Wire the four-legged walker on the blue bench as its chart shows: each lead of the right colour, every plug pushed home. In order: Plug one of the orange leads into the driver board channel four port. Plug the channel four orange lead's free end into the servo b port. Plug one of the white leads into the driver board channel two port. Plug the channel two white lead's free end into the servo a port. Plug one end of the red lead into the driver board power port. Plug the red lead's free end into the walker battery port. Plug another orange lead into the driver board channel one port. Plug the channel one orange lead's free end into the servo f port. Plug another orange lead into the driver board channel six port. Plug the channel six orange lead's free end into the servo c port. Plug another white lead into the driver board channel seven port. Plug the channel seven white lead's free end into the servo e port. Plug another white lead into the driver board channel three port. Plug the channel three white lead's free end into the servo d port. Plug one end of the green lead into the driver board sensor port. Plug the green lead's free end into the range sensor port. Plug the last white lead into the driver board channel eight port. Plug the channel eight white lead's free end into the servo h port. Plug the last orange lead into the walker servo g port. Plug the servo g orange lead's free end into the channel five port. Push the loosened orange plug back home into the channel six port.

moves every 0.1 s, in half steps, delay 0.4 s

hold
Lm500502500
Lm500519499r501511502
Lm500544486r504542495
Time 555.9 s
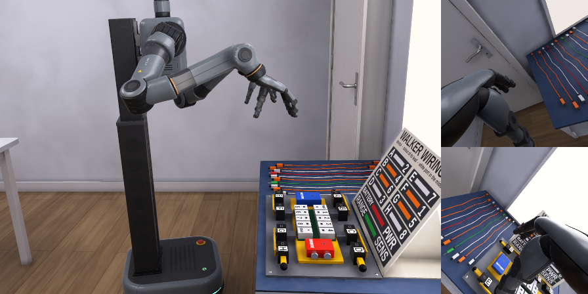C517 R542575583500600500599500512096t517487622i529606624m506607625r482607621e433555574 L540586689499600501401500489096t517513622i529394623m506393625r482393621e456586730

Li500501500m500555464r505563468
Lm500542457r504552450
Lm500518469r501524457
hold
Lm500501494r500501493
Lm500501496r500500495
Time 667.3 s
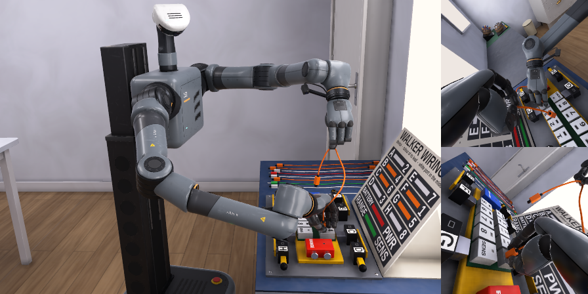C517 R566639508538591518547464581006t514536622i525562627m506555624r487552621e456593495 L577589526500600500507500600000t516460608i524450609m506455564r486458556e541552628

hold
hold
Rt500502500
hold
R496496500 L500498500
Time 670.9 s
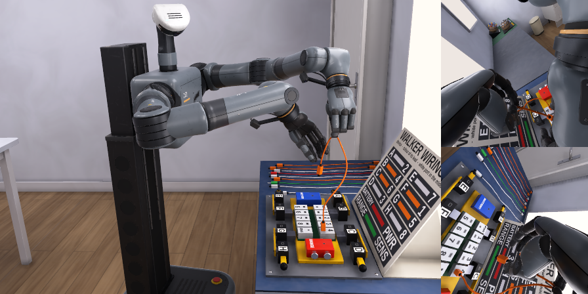C517 R564598531542580457546522586031t517523624i526571625m506570624r485570621e460559487 L577580523500600500498500600000t516460608i524450609m506455564r486458556e538547624

L500500512500468500500
L500500510500470500500
L502498510500472500500
L500500508500476500500
L500500508500482500500
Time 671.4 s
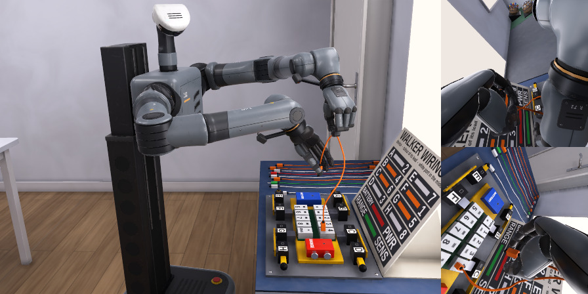C517 R567605527547578459538524589031t517523624i526571625m506570624r485570621e460563487 L578580526500600500470500595000t516460608i524450609m506455564r486458556e543546633

L500500506500488500500
hold
hold
R498498500498504500500
R496496500494510500500
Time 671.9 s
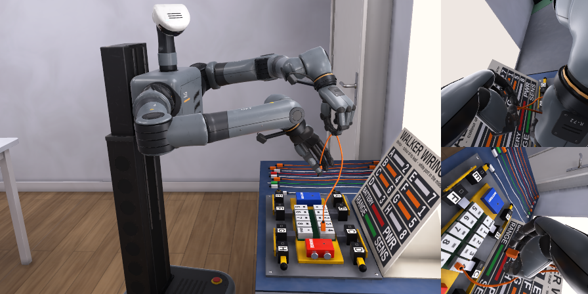C517 R567605527547578459538524589031t517523624i526571625m506570624r485570621e460563487 L578580529500600500447500585000t516460608i524450609m506455564r486458556e544544637

R496496500494510500500
R496496500494508500500
L500498500500498500500
R500498500500502500500
hold
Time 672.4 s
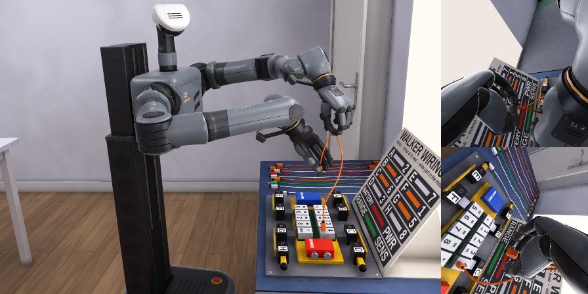C517 R567605527545577456541526587031t517523624i526571625m506570624r485570621e460562487 L578580529500600500445500584000t516460608i524450609m506455564r486458556e544544637

hold
R500500502498500502500t500506500i500495500m500496501r501494500
R500498502498502502500
Rt500506500i500495500m500495500r501494499
Rt500506500i499495500m500494500r501494499
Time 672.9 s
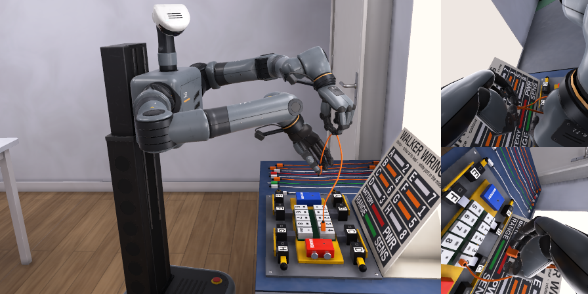C517 R566604526543576452545528585031t517523624i526571625m506570624r485570621e461561487 L578580529500600500444500583000t516460608i524450609m506455564r486458556e544544637

Rt500505500i500495500m500494500r501494500
Rt500506500i499495500m500495500
Rt500506500i499494500m500494500r500495500
Rt500506500i499494500m500494500r501494500
Rt500501499i500499499m500497499
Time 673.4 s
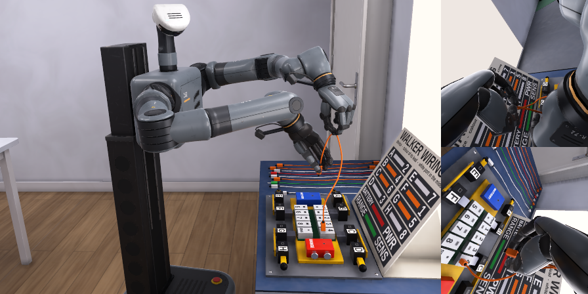C517 R566604526542576451545529584016t517531624i525564625m506563625r486562621e462561487 L578580529500600500444500583000t516460608i524450609m506455564r486458556e544544637

Rt502514495i499493497m500497498r500496500
Rt504526489i499486494m500495496
Rt505533484i498481492m500493496
Rt506529486i498480492
Rt507527487i498479491
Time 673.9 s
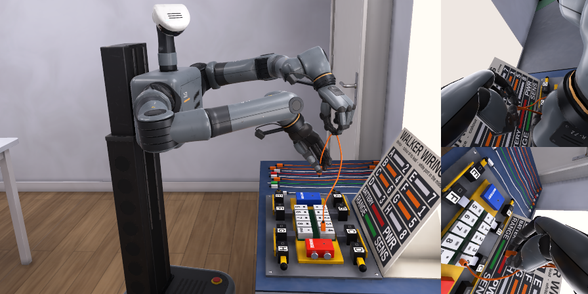C517 R566604527542576451545529584007t516535624i525560625m506557625r487554621e462561487 L578580529500600500444500583000t516460608i524450609m506455564r486458556e544544637

Rt508525488i498478490m500493497
hold
hold
hold
hold
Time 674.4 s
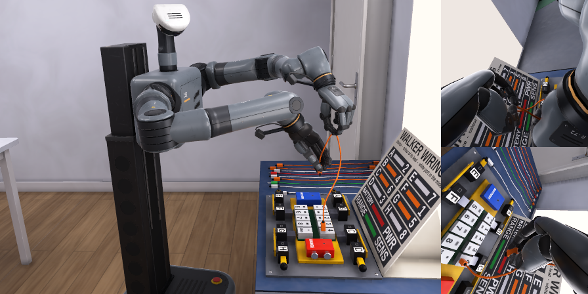C517 R566604526542576451545529584000t514541622i525561625m506556623r487552621e462561487 L578580529500600500444500583000t516460608i524450609m506455564r486458556e544544637

Lt503493496i500506495m500500502r500500502
Lt502502498i501496498m500501507r500501505
Lt501509500i501489500m500501507r500503507
Rt509526488m500494497 Lt501510500i501488500m500500506r500502507
Lt500509501m500500506r500501505
Lt500504500m500500504r500500503
Lt500501500
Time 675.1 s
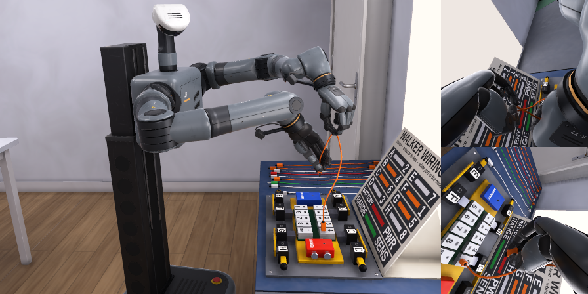C517 R566604527542576451545529584000t514541622i525560625m506555623r487552621e462561487 L578580529500600500444500583000t516460607i524449609m506456566r487458559e544544637

Rt509525488i498476490
hold
R500500502
R508502508508500500500
R519506513516500499500i498475489m500497498 L498500504500502500500
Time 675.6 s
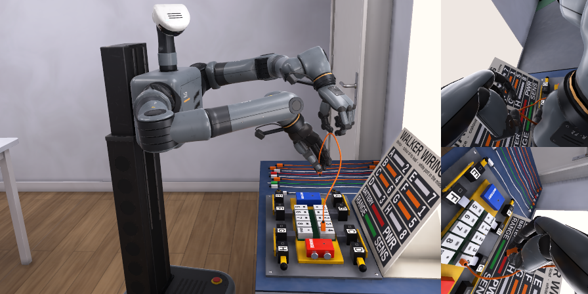C517 R566604527542576451545529584000t515541622i525561625m506555623r487552621e462561487 L578580529500600500444500583007t517471607i525437609m506456575r487460566e544544637

R527508519524500497500 L499496524500508500500
R533510525528498495500 L498490550500514500500
R537510529530498495500 L497484574500520500500e521492579
R537512531532500495500t505527486i498478491m500494497 L495480590500526500500e519494589
R539512531534500495500 L496480600502528500500e514504598
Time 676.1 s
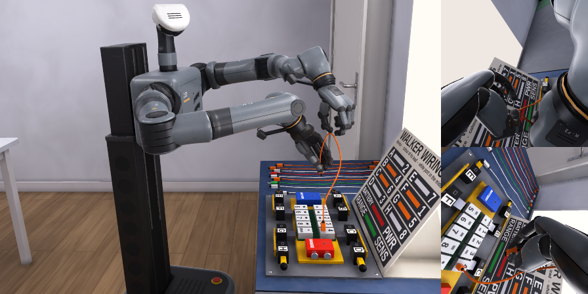C517 R568604528542579456545524586000t516541622i525561625m506554623r487552621e463563488 L578580529500600500445500584007t517470607i525437609m506456575r487460566e544544637

R539514529534500495500 L494484604502530502500e508508596
R539524529534500493500 L494490606502532502500e500510598
R537534529532500493500 L494498608502532502500e494514594
R529556523526500495500 L494506608502530502500e487514591
R519576513518500497500 L494514606500530502500
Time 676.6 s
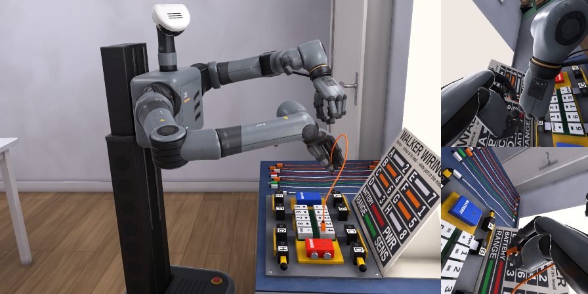C517 R579608537546587481545496589000t515542622i525562626m506554623r487552621e468574490 L577576549501600500463501593007t517470607i525437609m506456575r487460566e549544659

R508580506 L494528600500530500500
R502570502502500498500 L496544594502528500500
R500556500 L497564580502522502500
R500542500 L496582564502516502500
R498524500 L498596548502510502500e481530539
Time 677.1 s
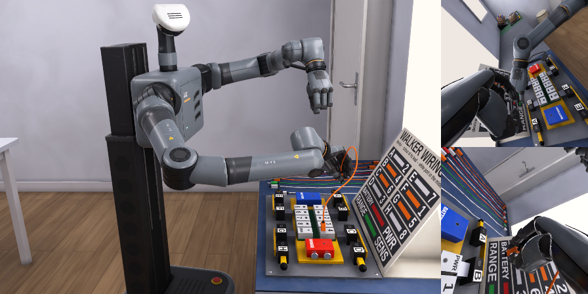C517 R587621544549587505544471585000t515543621i525562626m506554623r487552621e472590497 L575576579500600499491501600007t517470607i525437609m506456575r487460566e547548685

L501602532502506502500e485528527
R500498500 L501604522500504500500
L501604516
L501604514
L500606512
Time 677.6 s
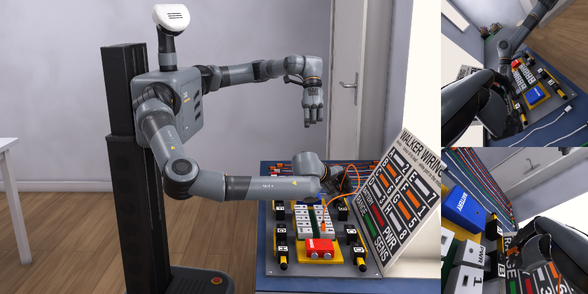C517 R588634545550587506544470585000t515543621i525562626m506554623r487552621e471597501 L574592598501600500509500600007t517470607i525437609m506456575r487460566e540557702

L500604510
L500602510e496538494
L502592510e496532494
L502578510e496528494
L498562508
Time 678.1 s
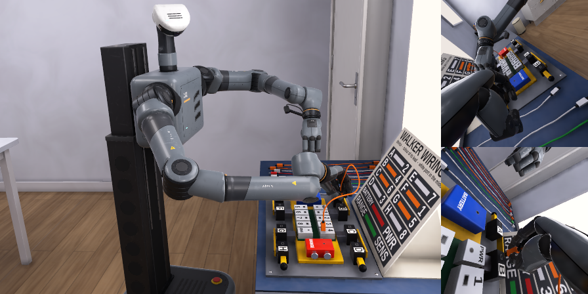C517 R588634545550587505544470585000t515543621i525562626m506554623r487552621e471597501 L574624603500600500512500599007t517470607i525437609m506456575r487460566e538568705

L500544506
L500524502
hold
L500500500
hold
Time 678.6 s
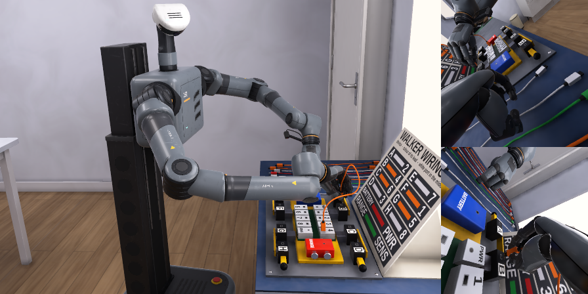C517 R588634545550587505544470585000t515543621i525562626m506554623r487552621e471597501 L574648606500600500512500599007t517470607i525437609m506456575r487460566e536577703

R500500500
R500504498504496502500 L498500500500506500500
R502506494510494502500 L498502500500510500500
R502508496510494502500 L500506500500508500500
R500510498 L500508500
R500508498502498500500 L500508500
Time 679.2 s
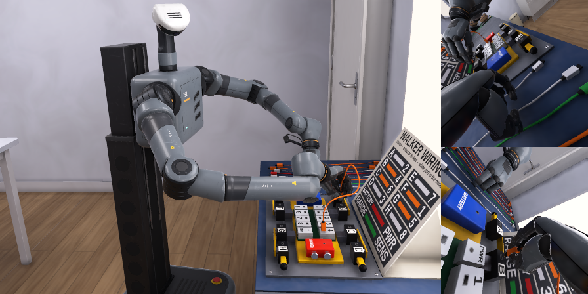C517 R588634545550587506543469585000t515543621i525562626m506554623r487552621e471597501 L574651606500600500512500599007t517470607i525437609m506456575r487460566e536578703

R498506500 L500508500
R500508500 L498508500
R500508500 L500508500
L500506500
hold
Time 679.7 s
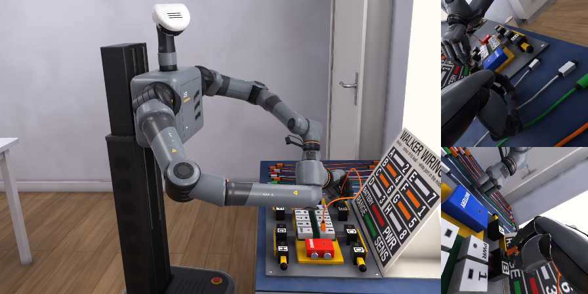C517 R588636544548587513540465584000t515543621i525562626m506554623r487552621e472600504 L574653606500600500517500599007t517470607i525437609m506456575r487460566e536579702

R500504500
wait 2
R500508500500504500500
R498514498500508500500 Lt501500501
R498516498
R498516498498502502500
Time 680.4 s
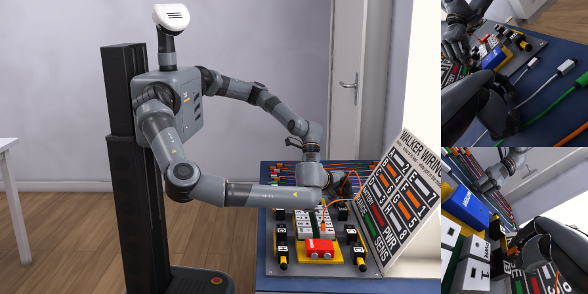C517 R588637544548586513540465584000t514543621i525562626m506554623r487552621e472600504 L574654606500600500517500599007t517470607i525437609m506456575r487460566e536580701

R500518496498498502500
R502518496498492502500
R502518496498490502500
R502518496500492502500
R500520496 Lt499500500
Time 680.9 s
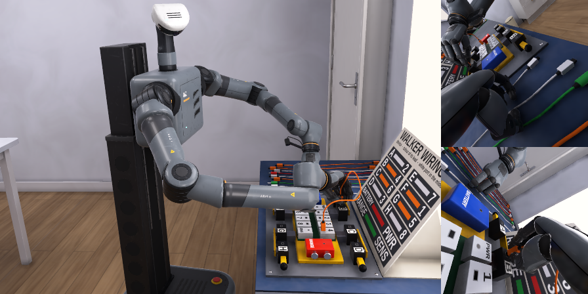C517 R588638544549586512543464583000t514544621i525562626m506555623r487552621e471601504 L574654606500600500517500599007t518470608i525437609m506456575r487460566e536580701

R500520496498500502500
R500520496498504502500
R500522496498506502500
R500522496498506502500
R500522496t506523489
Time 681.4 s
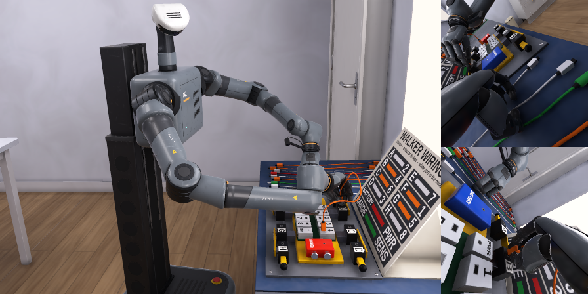C517 R588638544549586515538464585000t514545620i525563626m506555623r487552621e473601505 L574654606500600500517500599007t518470608i525437609m506456575r487460566e536580701

hold
hold
R500522494502500504500
R500526492508502504500
R500528490514504503500 Lt500501500
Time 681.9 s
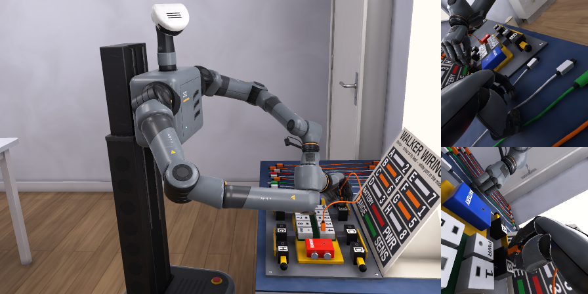C517 R588639544550586513541464584000t514545620i525563626m506555623r487552621e471602505 L574654606500600500517500599007t517470608i525437609m506456575r487460566e536580701

R500526490516504505500
R500524490514504505500
R502524492
R500524494
R500526494498500502500
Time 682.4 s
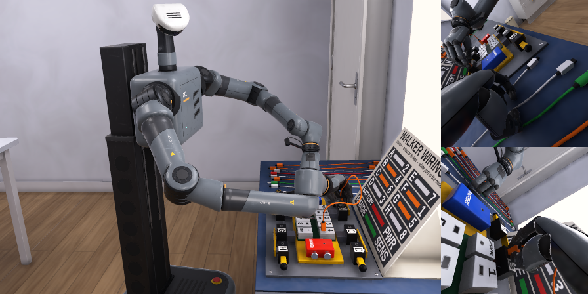C517 R588639544549585519542458581000t514546620i525564626m506556624r487552621e471604506 L574654606500600500517500599007t517470608i525437609m506456575r487460566e536580701

Lt500499500
hold
R502528496
hold
hold
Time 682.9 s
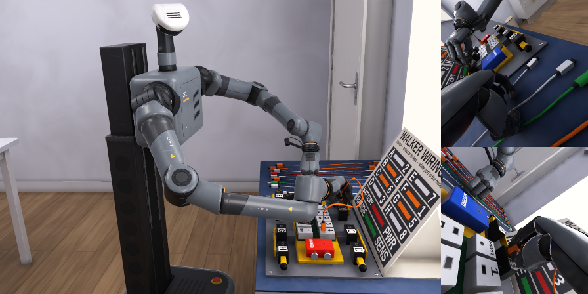C517 R588640543549584524543453577000t514548620i525565626m506557624r487552621e471605508 L574654607500600500517500599008t517471608i525437609m506456575r487460566e536580701

L504504498
L504506498
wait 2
Lt500499500i500502500
Lt500496500i499505500
hold
Li499505500
Lt500498500i499505500
L504506498t500498500
Lt500497500i499505500
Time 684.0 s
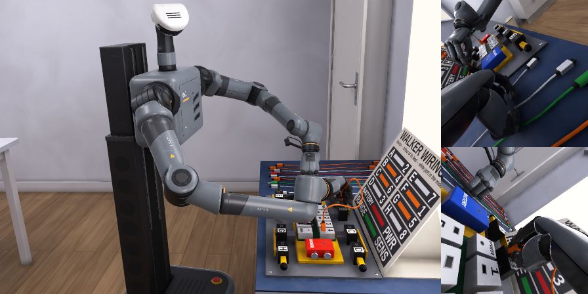C517 R588640543549584524543453577000t514548620i525566626m506557624r487552621e471606508 L574654606500600500517500599004t517468607i525439609m506456575r487460566e536580701

Lt500497500i499504500
Lt500497501i499504500
Lt500497501i500504500
Lt500496500i500504499
L502506500t500496500
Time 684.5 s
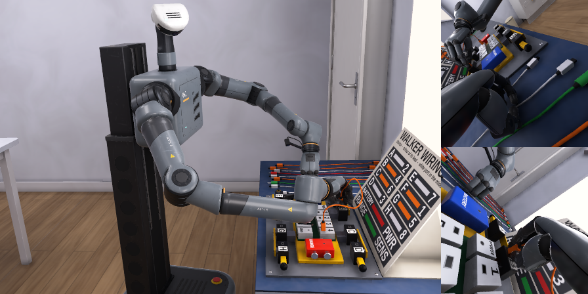C517 R588640543549584524543453577000t514548620i525566626m506557624r487552621e471606508 L574655606500600500517500599000t517464607i525446609m506456575r487460566e536581701

Lt501498499i500503498
Lt501494496i500507495m500500498r500499498
Lt501490495i499510493m500500497r500500497
Lt502489494i499511492m500500497
Lm500500497r500500497
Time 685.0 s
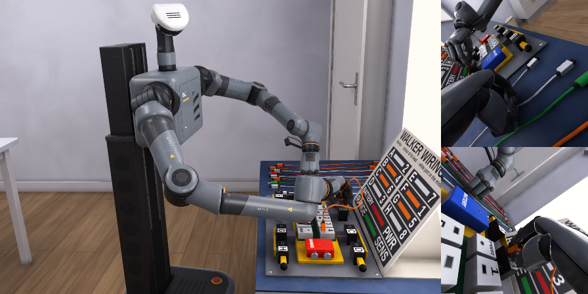C517 R588640543549584524543453577000t514548620i525566626m506557624r487552621e471606508 L574654606501600500517500599000t517462608i524449610m506456575r487460566e536580701

Lm500500497r500500497
Lm500500497r500500497
Lm500500497r500500497
Lm500500497
R504504498500500500500 Lm500500497r500499497
